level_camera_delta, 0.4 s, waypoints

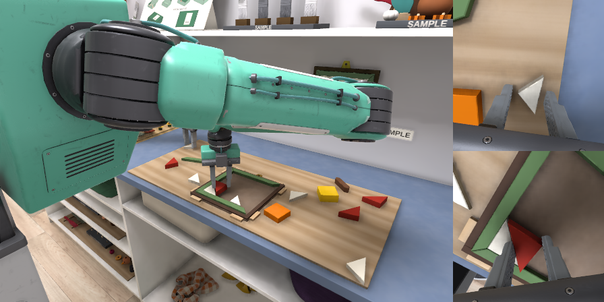R -26 439 743, -1 100 0, 99 1 11, 35. L -164 455 1102, 0 100 0, -69 0 72, 41. Base. Camera 484, -1 41 91, 100 2 0

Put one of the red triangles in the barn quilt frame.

R496508500500500500491 L500506500500500500500 B500500500
